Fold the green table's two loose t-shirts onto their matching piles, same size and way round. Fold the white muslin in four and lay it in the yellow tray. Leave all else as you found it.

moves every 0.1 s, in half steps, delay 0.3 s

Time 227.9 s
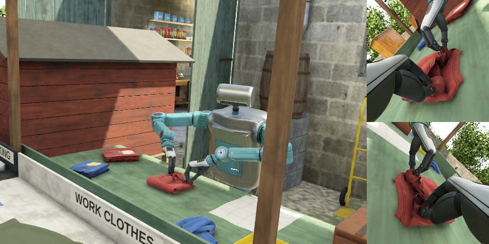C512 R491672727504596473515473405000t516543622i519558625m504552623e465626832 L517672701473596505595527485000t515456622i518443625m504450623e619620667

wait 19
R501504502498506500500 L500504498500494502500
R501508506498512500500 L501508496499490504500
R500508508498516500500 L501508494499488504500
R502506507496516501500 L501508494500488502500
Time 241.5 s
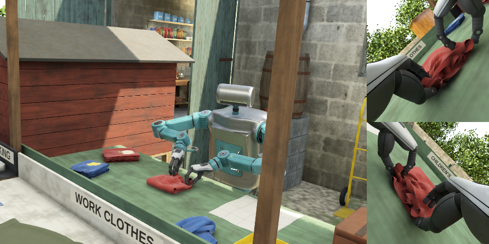C512 R495675731488594469467467411036t515521624i521572625m504573625e467638828 L516678705459590487586543527004t517460622i521441625m504440624e613639670

R498508500
R498510500
hold
hold
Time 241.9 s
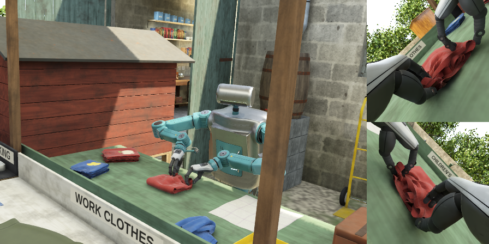C512 R495676731488594469468467411037t515521624i521573625m504573625e467639828 L516678705459590487586543527004t517460622i521441625m504440624e613639670

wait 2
R500504498
R500506498t501501500i500499500m500498500
Rt501504500i500498500m500499500
R499506498498500500500t501508499i500495499m500498499
R499506496496500501500t501514497i500491498m500496499
R499504496495500503500t501514497i499492498m500495499
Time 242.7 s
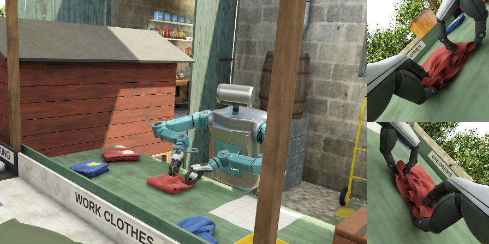C512 R495677731488594469467467411037t514521624i521572625m504573625e467639828 L516678705459590487586543527004t517460622i521441625m504440624e613639670

R499502496495500503500t502518495i499489498m501493499
R499502496496500501500t502515496i499490498m501493499
R499502496494500501500t501510497i500492498m500494499e501500504
R499500498493500502500t500504499i500495499m500496499
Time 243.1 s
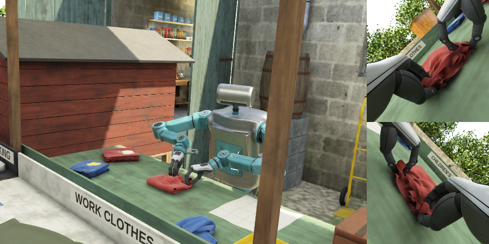C512 R495678730487594467468465412018t516534622i521564623m504569624e468641829 L516678705459590487586543527004t517460622i521441625m504440624e613639670

R499500498493500502500t500501500i500496499m500497500
R499502498496500501500t499500501i500497500
R497502495496500501500m500499501
R499502496493500502500i500496499m500499500
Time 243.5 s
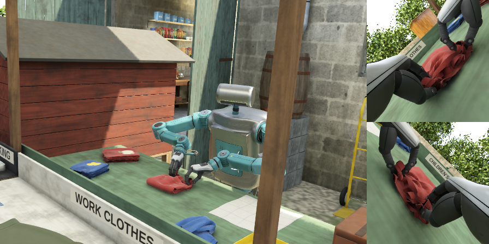C512 R495678729486592463468461414001t517544619i520558623m504562623e468641829 L516678705459590487586543527004t517460622i521441625m504440624e613638670

R499502496493500502500t500502500i500496499m500499500
R499502498495500503500t500504499i500496499m500498500
R497502495495500503500t500506498i500495499m500497500
R499502496493500502500t501509497i500492498m500497500
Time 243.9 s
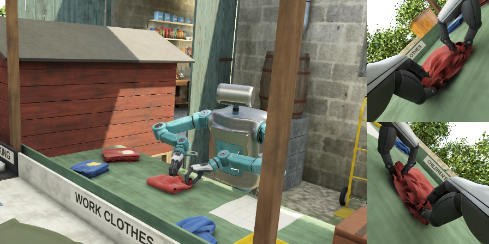C512 R494678728485590459469457415001t516543621i521557623m504560624e469643830 L516678705459590487586543527004t517460622i521441625m504440624e613638670

R499502496494500501500t501512496i500490497m500496499
R499502498496500501500
R499502498498500501500t501510496m500497499
Rt500508497i499492497
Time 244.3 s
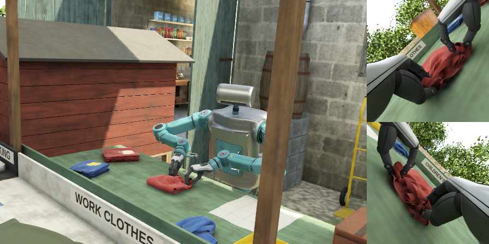C512 R494679727483588455470452417000t516543621i521557624m504557624e469645831 L516678705459590487586543527004t517460622i521441625m504440624e613638670

R500500500t500506498i499493498m500499500
Rt500507498i499492498m500498500
Rt500508497i499491497
Rt501512495i499489496m500496499
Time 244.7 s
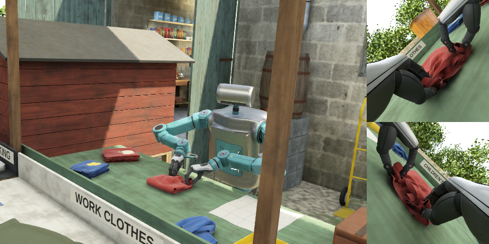C512 R494679727483587453470450419000t516544622i521557624m504556623e470645831 L516678705459590487586543527004t517460622i521441625m504440624e613638670

Rt502519491i499485493m500494497
Ri499484493
Rt502520491
Rt502519491
Rm501495498
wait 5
R500494500t502517492i498486494m500495498
R500488502502500499500t501506498i499493498m500499500
R500488502t500494501i500502500m500504501
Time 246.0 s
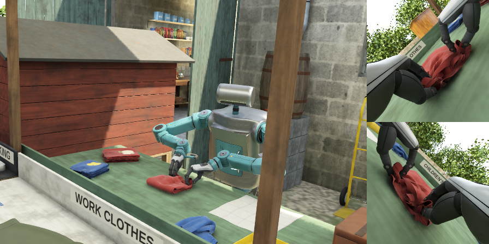C512 R494679727483587453470450419000t515545622i522555624m505554623e470645831 L516678705459590487586543527004t517460622i521441625m504440624e613638670

R501488502502500499500t500490503i500504501m500505502
R501488502504500499500t500485502i500508500m500509501
R501490502504500499500t500491502i500505501m500504501
R501494502t500492500i500507500m500507500
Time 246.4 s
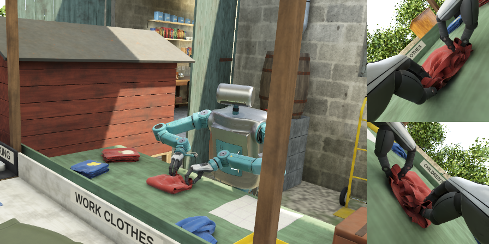C512 R494676728483588455470452418000t515542622i521556625m504556624e469644831 L516678705459590487586543527004t517460622i521441625m504440624e613638670

R501496504502500499500t500498500i500502500m500502500
R501498504504500499500t500494500i500506500m500506500
R503500505507500498500t500498500i500502500m500502500
R504500507507500498500t500493500i500506500m500507500
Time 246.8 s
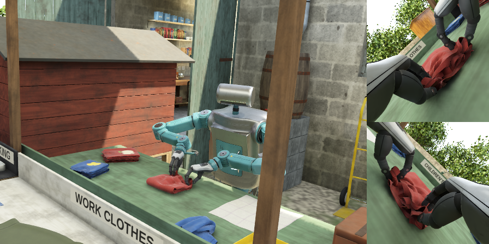C512 R495675729484589457469454417019t515530624i521564625m504564625e468642831 L516678705459590487586543527004t517460622i521441625m504440624e613638670

R504500507507500498500t500498500i500501500m500502500
R503500505507500498500t500494500i500506500m500506500
R501502502t500494500i500506500m500505500
R501504502502500499500m500505500
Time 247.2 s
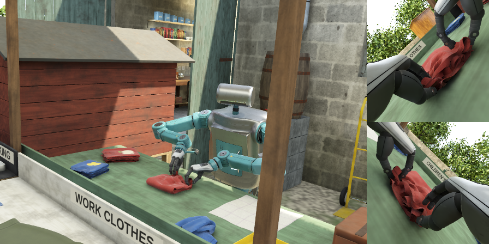C512 R495674730485591461469458415029t515525624i521569625m504569625e468641831 L516678705459590487586543527004t517460622i521441625m504440624e613638670

R500508502
R500510500
R500514498
R500512498
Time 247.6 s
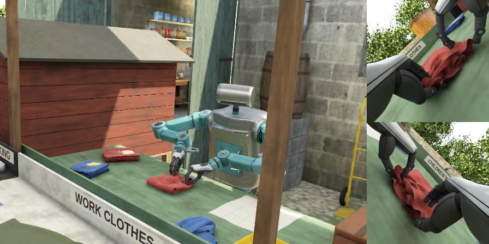C512 R496675731487592463468461414041t515519624i521575625m504575625e468640830 L516678705459590487586543527004t517460622i521441625m504440624e613638670

R498510500t501502500
R498510500498500501500i500498500m500498500e500500500
Rt501502500i500497500m500497500 L500508500
R499510498496500501500t501502500m500499500
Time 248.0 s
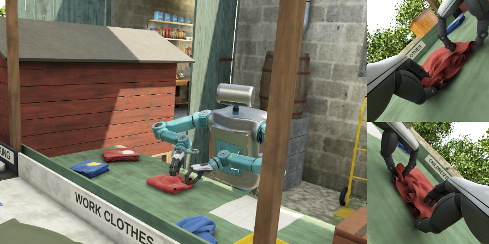C512 R496677731487592463468461414041t514519624i521575625m504575625e468641830 L516678705459590487586543527004t517460622i521441625m504440624e613638670

R497510495496500501500t501507499i500495499m500498499
R497510495495500503500t501512498i500492498m500496499
R498508493495500503500t501511498i500492498m500495499
R498504493496500501500t501513497i499491498m500494499
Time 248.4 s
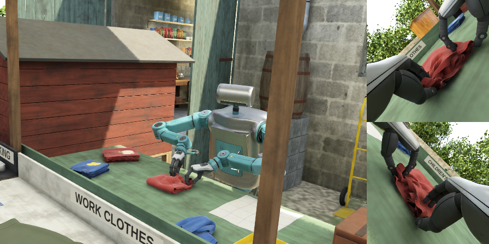C512 R496677731486591461469459415034t515523624i521572625m504573625e468641831 L516678705459590487586543527004t517460622i521441625m504440624e613639670

R498502493496500501500t501511497i499492499m500494499
R498502493496500501500t500507498
R496500493495500503500t500503500m500497500
R496500493495500503500t499499501m500498500
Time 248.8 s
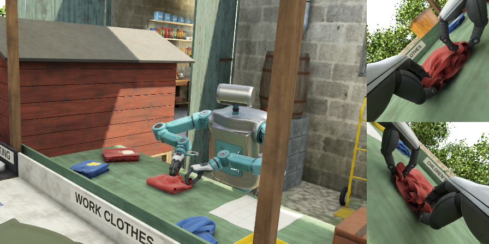C512 R495678730485590458469456416012t517538621i521562623m504567624e469643831 L516678705459590487586543527004t517460622i521441625m504440624e613639670

R498502493496500501500t499497502i500501501m500499501
Rt499495502i501502501
R499500498t499495502
Rt499496502i500502501
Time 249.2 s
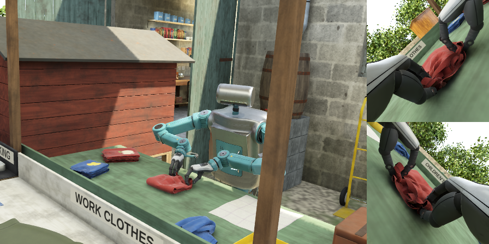C512 R495678728483588455470452417004t517541621i520558623m504563624e469644831 L516678705459590487586543527004t517460622i521441625m504440624e613639670

Rt500496501i500502501
Rt500497501
Rm500500501
Rt500497501
hold
R499504498t500496501i500501501
R499506496
R499508496m500499500
R497508497502502499500t500498501i500498500m500498500
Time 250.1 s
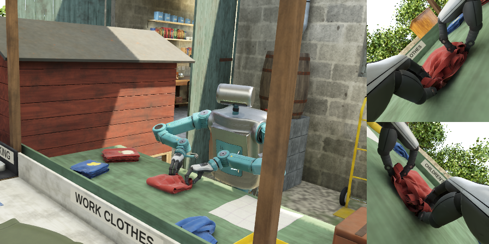C512 R494678728483588455470452418012t516535623i521562625m504563625e469645831 L516678705459590487586543527004t517460622i521441625m504440624e613639670

R497510497t500500501i500497499
Rt500505499i500494498m500497499
R499510498t501510497i500491497m500496498
Rt501512496i499489497m500494498
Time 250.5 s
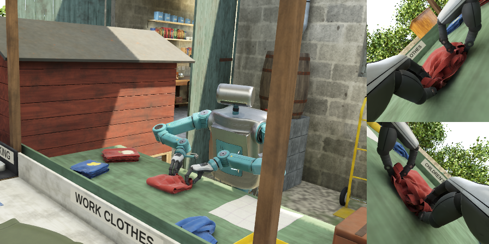C512 R494678727483588455469452418010t516536623i521562626m504562625e469645830 L516678705459590487586543527004t517460622i521441625m504440624e613639670

R499506498t501512496i499490497m500495498
Rt501514494i499488496m500494498
Rt502516493i500487495m500493498
R498506500t502517492i500486494m500493497
R498506500t502518492i499485494m500494498
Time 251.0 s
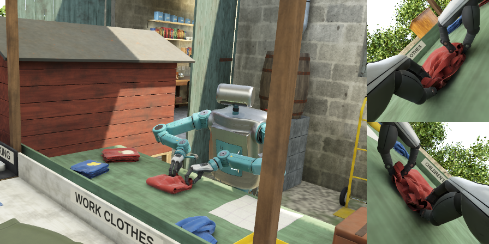C512 R494679727483588455469452418000t516542622i520556624m504558624e469645830 L516678705459590487586543527004t517460622i521441625m504440624e613639670

Rt502518492m501494498
Ri498485494
Rt502519491i499484493m501494497
hold
Rm500494497
R498506500i498484493
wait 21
R497496497502500499500 L499498498
R495484497504500499500 L499488496
R495476497504500499500 L497480495m500508497e497480495
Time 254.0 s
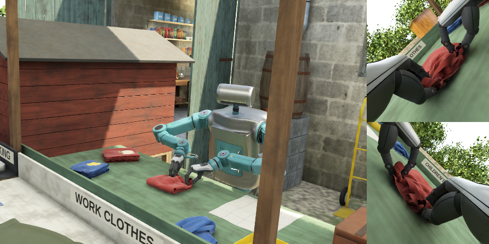C512 R494679727483588455469452418000t516544622i521556625m504555624e469645830 L516678705459590487586543527004t517460622i521441625m504440624e613639670

R497474497 L497476495e495478495
R497474497502500499500 L497476497e497482497
R497476497 L497476497t501479491e499484498
R497474497502500499500 L497474497
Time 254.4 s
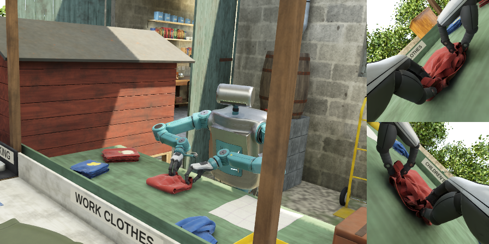C512 R494677726484589457469455416000t516544622i521556625m504555624e468643829 L516676705460591487586542528004t517460622i521441625m504442624e613637670

R497476497 L497476495i499517493
R497474495502500499500 L495476495i499518493m501507497
R497476495504500499500 L497478497
R499484498502500500500 L499488498
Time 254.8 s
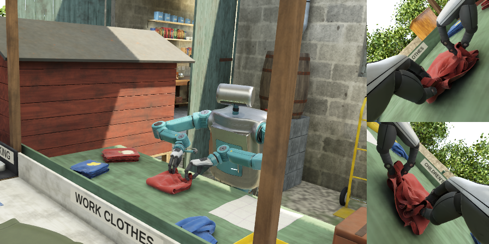C512 R493671726485590459469456416000t516544622i521555625m504555624e467639828 L515671704460591487586542527003t517460623i521441625m504442624e612633669

R500496500
Lm500508497
hold
hold
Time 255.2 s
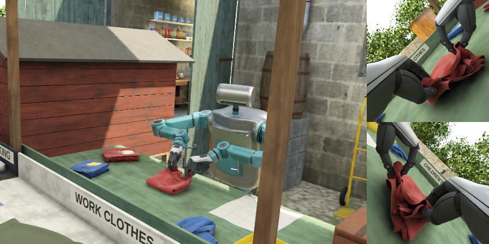C512 R492666725485591461469458415000t516544622i521555625m504555624e467636826 L514667703460591487586542527003t517460623i521441625m505442624e612630668

hold
Lt501478490i499518493
L498500500
hold
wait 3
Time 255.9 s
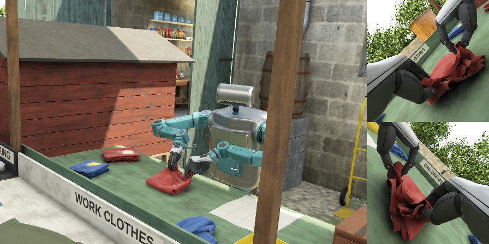C512 R492666725485591460469458415000t516544622i521555625m504555624e467636827 L514667703460591487586542527003t517460623i520441625m504443625e612630669

R498500500
R497500497 L499500498
R497500497 L497500495 B498500500
R495500495 L495500495 B497500500
R495500495 L495500495 B496500500
R492500492 L491500494 B495500500
R492500492 L490500491 B494500500
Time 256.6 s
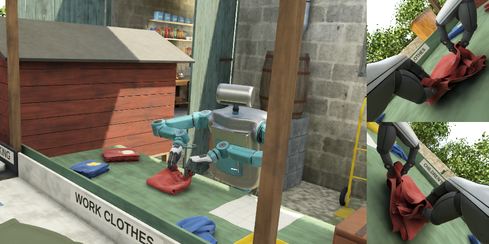C512 R492667725485591460469458415000t516544622i521555625m504555624e467636827 L514667703460591487586542527003t517460623i520441625m504443625e612630669

R490498491e497490495 L490500489 B493500500
R488500489 L488500489 B491500500
R487502486 L486500488 B490500500
R485500486 L487498486 B490500500
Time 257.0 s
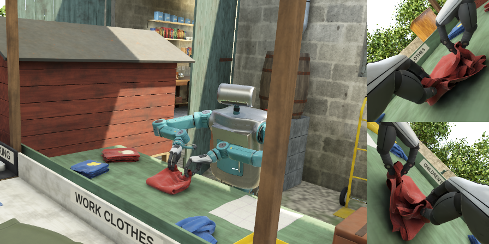C512 R492666725485591460469458415000t516544622i521555625m504555624e468636828 L514667703460591487586542527003t517460623i520441625m504443625e613630670

R483500485 L485500484e494492501 B490500500
R482500483 L482502483e492490500 B489500501
R482498483 L482500483 B488500501
R482500483 L482498483 B487500500
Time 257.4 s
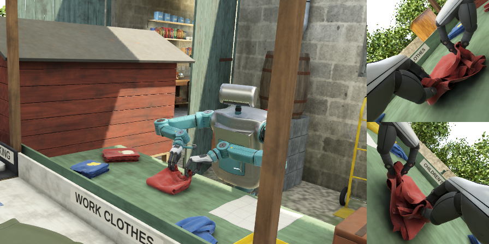C512 R492666725485591460469458415000t516544622i521555625m504555624e471635829 L514666703460591487586542527003t517460623i520441625m504443625e615630673

R480500481 L480500481 B486500500
R478500480 L479500478 B486500500
R479500478 L479500478 B485500500
R479500478 L478500480 B485500500
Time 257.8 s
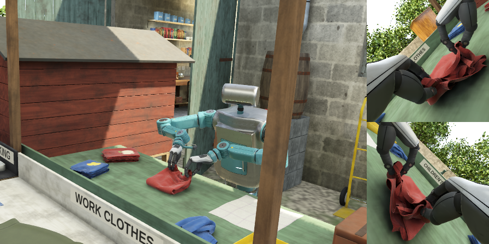C512 R492666725485591460469458415000t516544622i521555625m504555624e475634831 L514666703460591487586542528003t517460623i520441625m504443625e618629677

R479498478 L478500480 B484500500
R477500478 L477500476 B484500500
R475500477 L477500476 B484500501
R475500477e502490484 L475500477 B484500501
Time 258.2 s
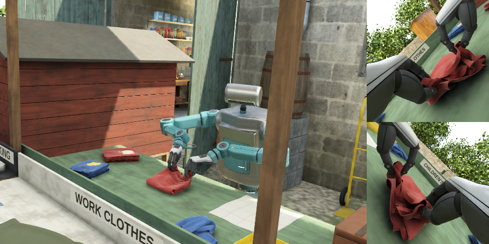C512 R492666725485591460469458415000t516544622i521555625m504555624e480634833 L514667703460591487586542527003t517460623i520441625m504443625e620628682

R475500477e502488484 L475500477 B483500500
R475500477 L477498476 B483500500
R477500478 L477500476 B483500500
R477500476 L475500475 B484500500
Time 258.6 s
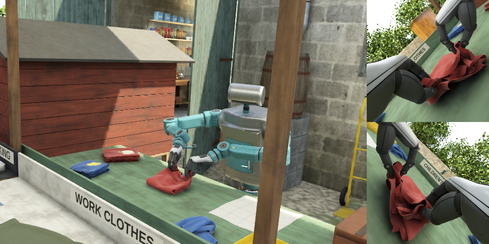C512 R492666724486591460469458415000t516544622i521555625m504555624e485633835 L514667703460591487586542528003t517460623i520441625m504443625e623628688

R475500477 L475500477e481490503 B484500500
R475500477 L475500477 B484500500
R477500478 L477500476 B484500500
R477500478 L479498478 B484500501
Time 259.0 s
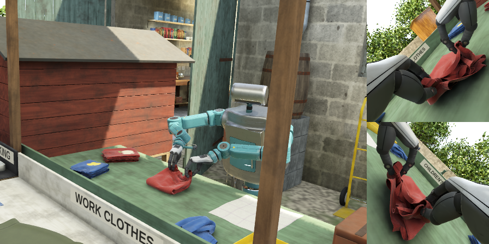C512 R492666725486591460469458415000t516544622i521555625m504555624e491631836 L514667703460591487586542528003t517460623i520441625m504443625e625627694

R479500478 L479500478 B484500501
R479500478 L479500478 B485500500
R478500480 L478500480 B486500500
R478500480 L480500481 B486500500
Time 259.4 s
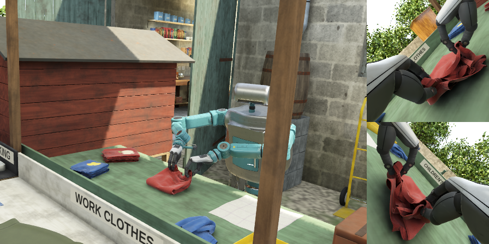C512 R492666725486591460469458415000t516544622i521555625m504555624e497631837 L514667703460591487586542528003t517460623i520441625m504443625e626626700

R482500481 L480500483 B487500500
R482498483e504488483 L482500481 B488500500
R482500483 L483500484 B488500500
R485500484 L485500484 B489500500
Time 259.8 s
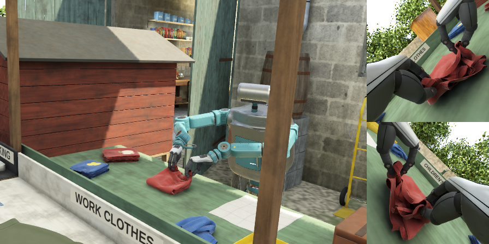C512 R492667725486591460469458415000t516544622i521555625m504555624e503630837 L514667703460591487586542528003t517460623i520441625m504443625e627625706

R487498486 L485498486 B490500500
R484500488 L485500486 B491500500
R486502488 L487500486 B492500501
R490500489 L490500491 B493500501
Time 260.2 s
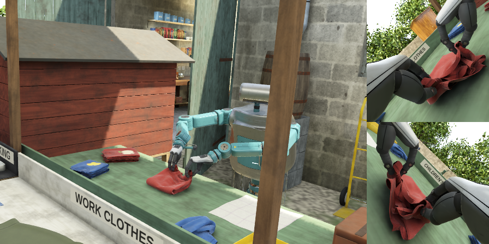C512 R493666725486591460469458415000t516544622i521555625m504555624e508628837 L515667703460591487586542528003t517460623i520441625m504443625e627624711

R492500492 L492500492 B493500500
R491500494 L492500492 B494500500
R493500494 L493500494e491490504 B496500500
R495500495 L495500495e493490504 B497500500
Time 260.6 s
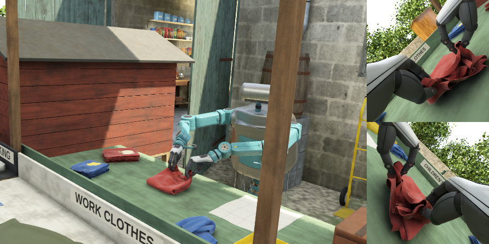C512 R493666724486591460469458415000t516544622i521555625m504555624e512627836 L515667703460591487586542528003t517460623i520441625m504443625e627624715

R495500495 Le500496502
L500500498 B499500500
L499502498
hold
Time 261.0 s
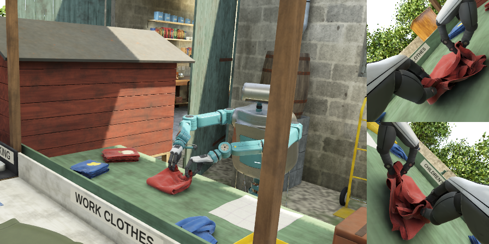C512 R493667725486591460469458415000t516544622i521555625m504555624e514627836 L514667703460591487586542528003t517460623i520441625m504443625e627622718

hold
hold
hold
hold
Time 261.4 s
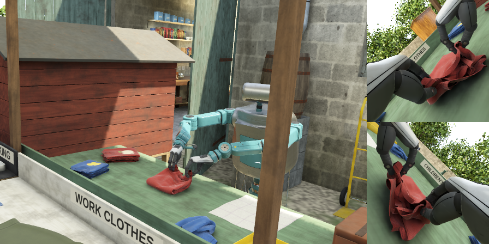C512 R493666724486591460469458415000t516544622i521555625m504555624e515627836 L514667703460591487586542528003t517460623i520441625m504443625e627622718

R499514504 L500514500
R497528505 L500526500
R496534507 L501530502
R498530508 L501528504
R500526508 L503524505
R501524506 L503524503
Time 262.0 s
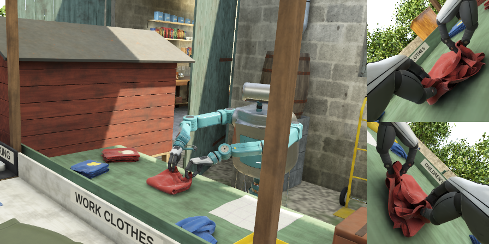C512 R492669725486591460469458415000t516544622i521555625m504555624e515628836 L515669703460591487586542528003t517460623i520441625m504443625e627624718

R501520506 L503520503
R502518509500502500500 L505516505
R502512507 L505512505
R504510507 L505508505500502500500
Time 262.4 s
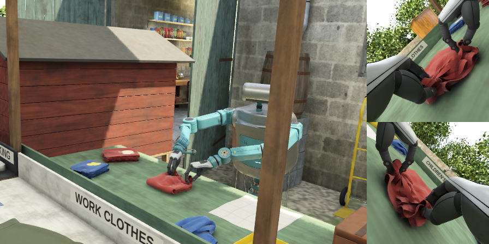C512 R492675727486591460469458415000t516544622i521555625m504555624e515632838 L515675703460591487586542528003t517460623i520441625m504443625e627628719

R508506508 L509508506i500519492
R510504511 L512506509
R513504514 L515506514
R517504516 L517506516
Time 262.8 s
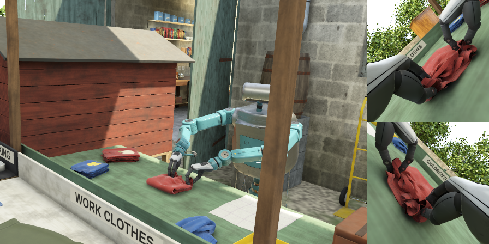C512 R493678728485591460468457415000t516544622i521556625m504555624e515635839 L516677704459590487586543528003t517460623i520441625m504443625e628630718

R520502519 L520506519
R523502522 L523506524t501477490
R526502527e491504529 L528506528e525504490
R532502530 L532504530
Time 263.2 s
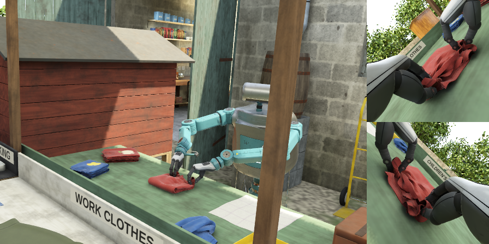C512 R495678731485590460468457415000t516544622i521556625m504555624e514636843 L519677707459590487586543527003t517460623i521441625m504443625e631632717

R535502533 L537504534m500508496
R537502534 L538506536
R540502537 L540504539
R540502539 L539504541
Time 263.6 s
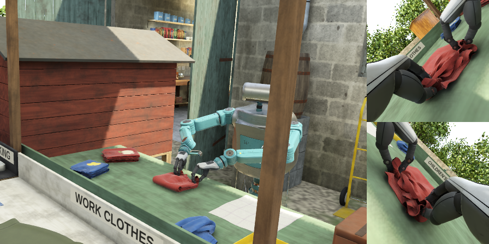C512 R501678737485590460468457415000t516544622i521556625m504555624e512638849 L525677713459590487586543527003t517460623i521441625m504443625e637633714

R540502539 L540506539
R538502536 L540504539e526504494
R537502534 L538504536
R533502533e497500522 L535504533
